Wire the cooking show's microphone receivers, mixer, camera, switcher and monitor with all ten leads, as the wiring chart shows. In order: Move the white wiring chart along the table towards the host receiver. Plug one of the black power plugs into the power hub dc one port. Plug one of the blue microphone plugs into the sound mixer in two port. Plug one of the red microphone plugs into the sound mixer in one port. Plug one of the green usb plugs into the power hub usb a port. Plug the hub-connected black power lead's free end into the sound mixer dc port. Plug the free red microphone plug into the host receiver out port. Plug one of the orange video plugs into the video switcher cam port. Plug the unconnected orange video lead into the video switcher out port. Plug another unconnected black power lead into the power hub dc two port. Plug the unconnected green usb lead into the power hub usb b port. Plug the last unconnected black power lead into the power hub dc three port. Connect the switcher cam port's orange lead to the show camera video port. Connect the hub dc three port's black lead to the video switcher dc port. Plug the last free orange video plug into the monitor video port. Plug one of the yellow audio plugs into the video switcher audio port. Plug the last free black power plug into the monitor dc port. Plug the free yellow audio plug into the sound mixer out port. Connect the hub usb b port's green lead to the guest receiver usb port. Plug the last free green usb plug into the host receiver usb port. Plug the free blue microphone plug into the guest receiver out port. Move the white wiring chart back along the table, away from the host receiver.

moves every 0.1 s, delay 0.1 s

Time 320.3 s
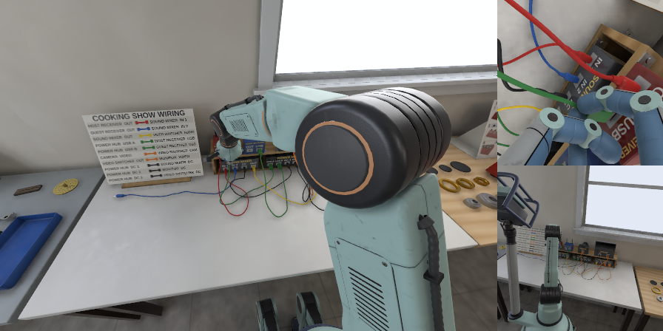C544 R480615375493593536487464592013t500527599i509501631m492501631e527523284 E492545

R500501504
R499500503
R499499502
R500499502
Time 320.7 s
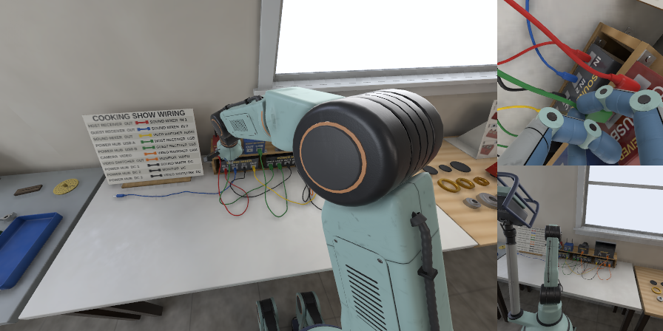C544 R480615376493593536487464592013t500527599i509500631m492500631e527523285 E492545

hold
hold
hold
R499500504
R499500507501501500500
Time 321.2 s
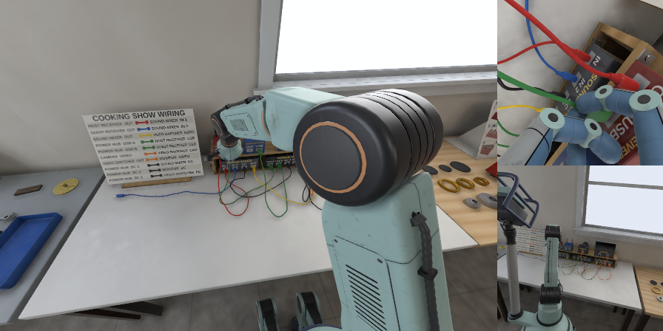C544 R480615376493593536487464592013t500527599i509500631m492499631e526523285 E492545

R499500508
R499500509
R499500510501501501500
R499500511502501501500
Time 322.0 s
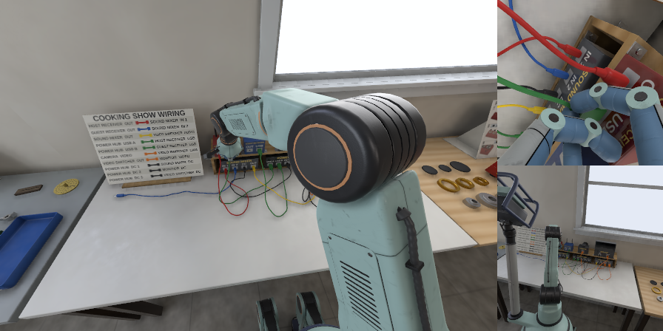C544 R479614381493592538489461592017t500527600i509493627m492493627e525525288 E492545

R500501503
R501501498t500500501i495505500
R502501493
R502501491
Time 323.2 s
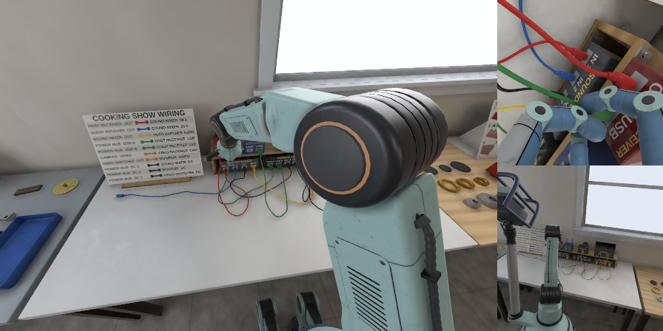C544 R480615376493592539490461591003t500501626i512506633m488507633e527522284 E492545

R501497496500499500500t500483508i501502500m499501500
R501491494499497499500t500487505i499499499m501498499
R501483491499493499500t500489503
R503481484499489499500t500498501
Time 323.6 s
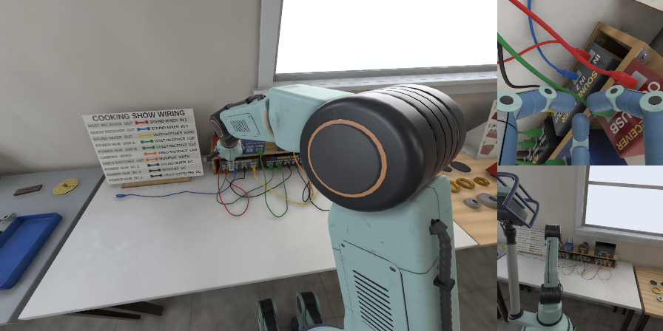C544 R480610373492592538484462591016t500482634i513508633m487508633e529520281 E492545

R504484477499485499500t500503499
R503489474499483499500
R501493474498483499500
R499496475498483500500
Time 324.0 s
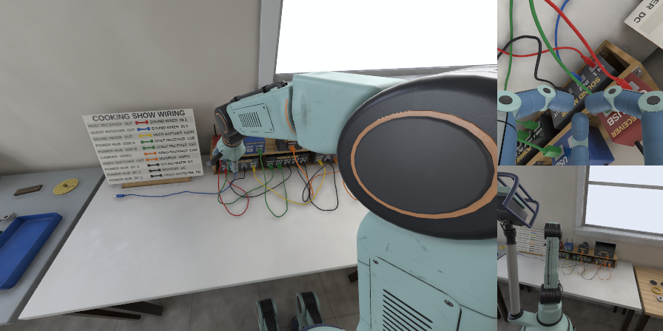C544 R481605363484593533462463585013t500485633i512507632m487507632e534514273 E492545

R497498475499483500500
R496499474500483500500
R495499473500483500500
R494500474500483500500
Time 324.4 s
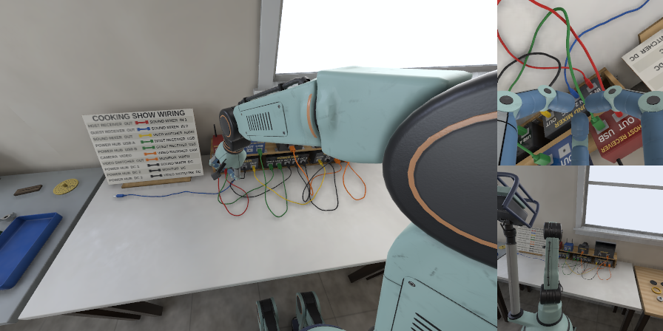C544 R479604351476593528442463572013t500485633i512507632m487507632e538511266 E492545

R494501475501483500500
R494501475501483501500
R495501476501484501500
R497500485500490501500
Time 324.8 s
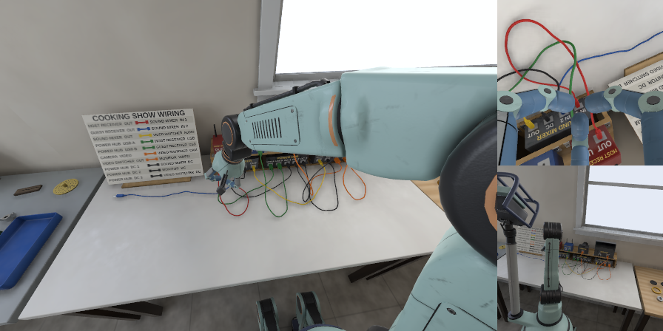C544 R476605340469592523426461554013t500485633i512507632m487507632e541508261 E492545

hold
hold
hold
hold
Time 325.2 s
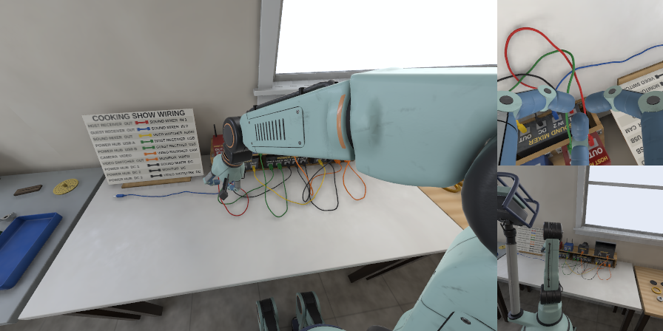C544 R476605339468592522424461553013t500485633i512507632m487507632e541508261 E492545

B500502500
B501505500
B501508500
B502511500
B502514500
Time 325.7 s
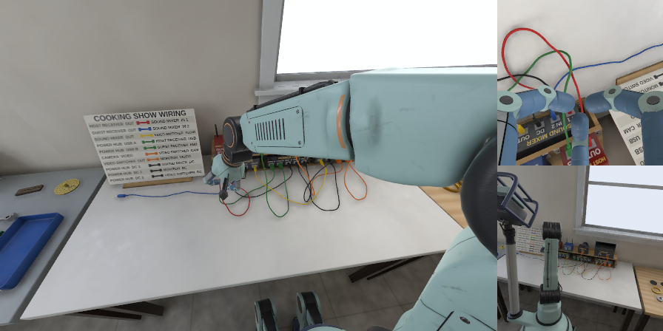C544 R476605339468592522424461553013t500485633i512507632m487507632e540508261 E492545

B502517500
B503520499
B503523499
B504525500
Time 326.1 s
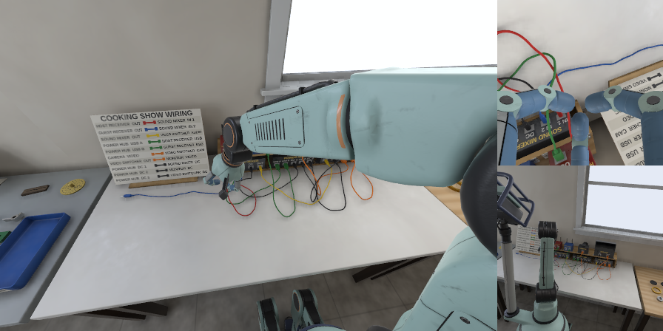C544 R476604339468592522424461553013t500485633i512507632m487507632e540508261 E492545

B504528500
B504530499
B504532499
B505534500
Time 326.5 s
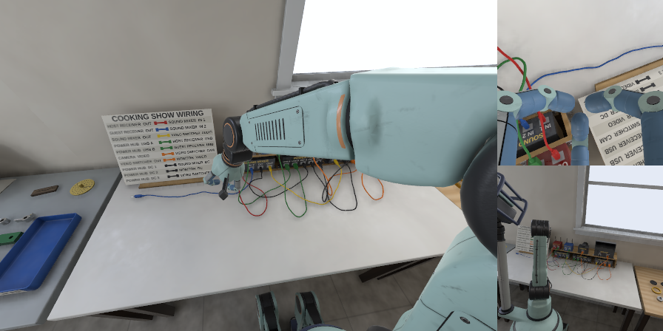C544 R476605339468592522424461553013t500485633i512507632m487507632e539508261 E492545

B505535500
B505536499
B506537499
B506538500
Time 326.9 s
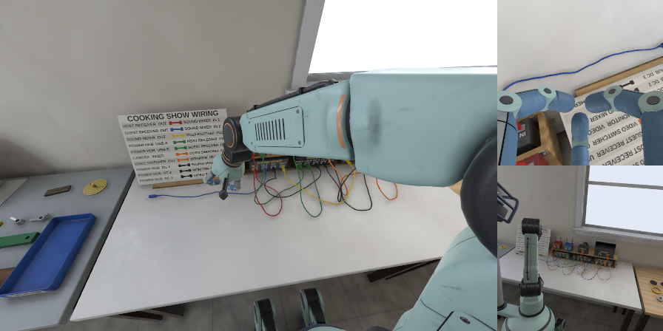C544 R476605339468592522424461553013t500485633i512507632m487507632e539508261 E492545

B505539500
B505539499
R500500499 B506538499
B506538499
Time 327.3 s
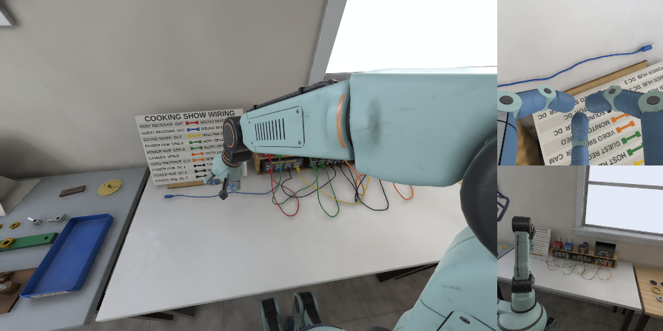C544 R476604339468592522424461553013t500485633i512507632m487507632e539508261 E492545

B505538499
B505537500
B505535500
B505534499
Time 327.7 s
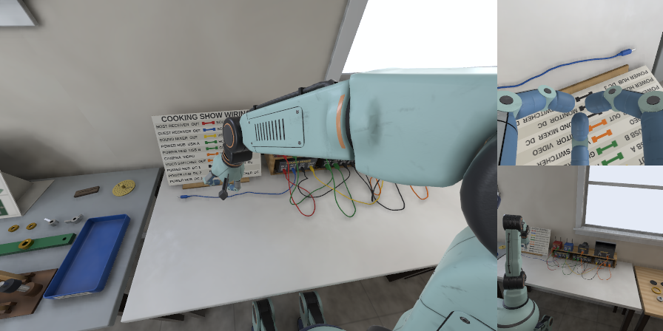C544 R476605339468592522424461553013t500485633i512507632m487507632e539508261 E492545

B505532499
B504530500
B504528500
B504526500
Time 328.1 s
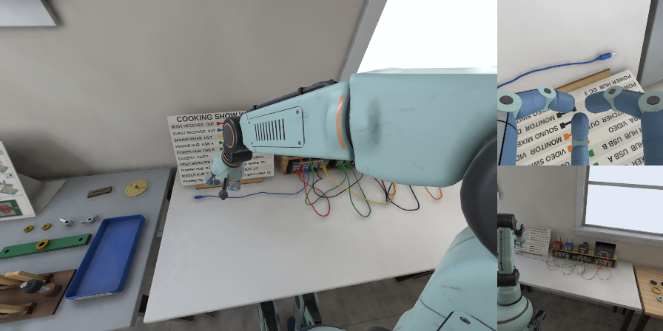C544 R476605339468592522424461553013t500485633i512507632m487507632e540508261 E492545

B503524499
B503521499
B503518500
B502515500
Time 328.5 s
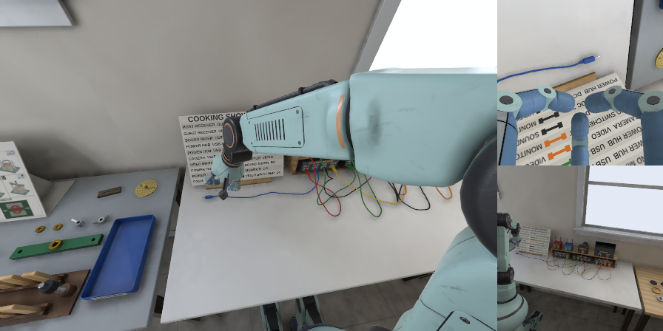C544 R476605339468592522424461553013t500485633i512507632m487507632e540508261 E492545

B501512500
B501508500
B501505500
hold
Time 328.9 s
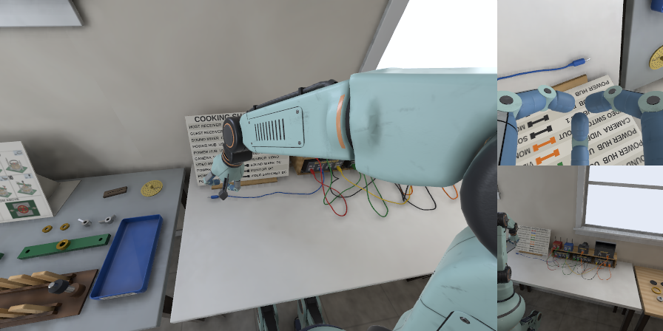C544 R476605339468592522424461553013t500485633i512507632m487507632e541508261 E492545

hold
hold
R497509505500493499500
R494519510500486499500
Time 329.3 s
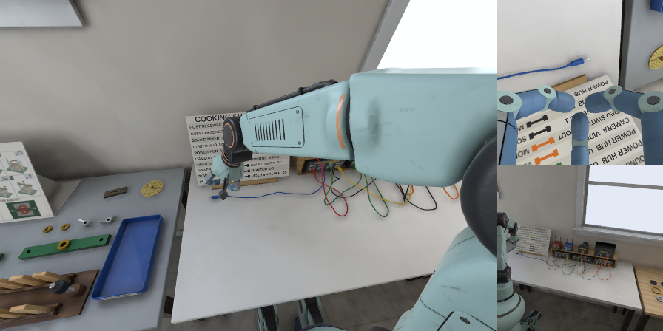C544 R476605339468592522424461551013t500485633i512507632m487507632e540509263 E492545

R493526513499484499500
R493527514499483499500
R493528514500483499500
R492528513501483500500
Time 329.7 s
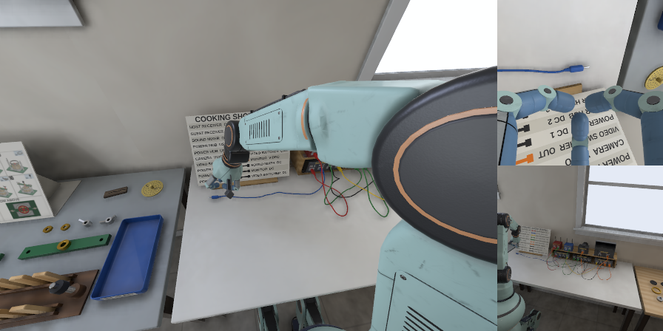C544 R473616344465593512412463531013t500485633i512507632m487507632e534515274 E492545

R492529513500483500500
R493529513500483501500
R495530510501483501500
R496531508501484501500
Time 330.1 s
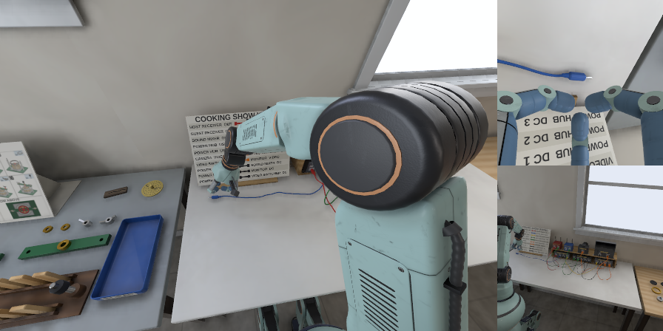C544 R469629350463593502408462507013t500485633i512507632m487507632e528523286 E492545

R497527505500489502500
R499521502500493501500
R500511500
hold
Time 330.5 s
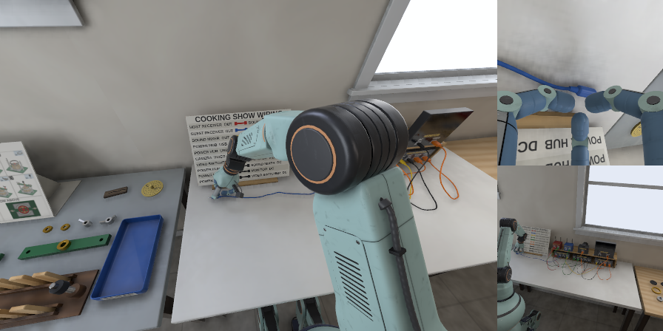C544 R469640351461592496408461493013t500485633i512507632m487507632e526529292 E492545

hold
hold
Rt500507503
Rt500509503
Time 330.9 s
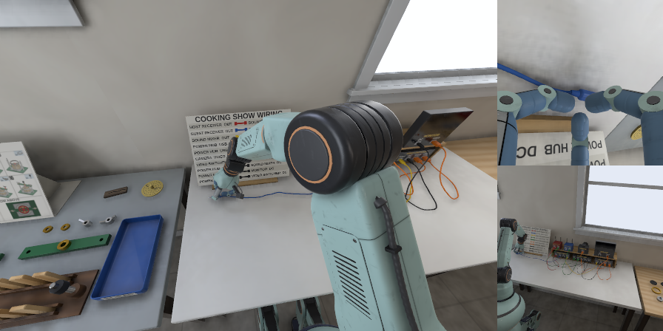C544 R468640351461592497408461493012t500486633i512507632m487507632e526529292 E492545

Rt500515494
Rt500517489
Rt500517489
Rt500515487
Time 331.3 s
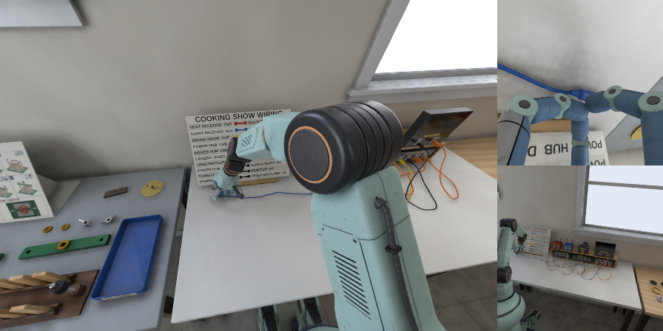C544 R469640351461592497408461493007t500505627i513508633m487507632e526529292 E492545

Rt500514487
Rt500513486
Rt500512485
Rt500510487
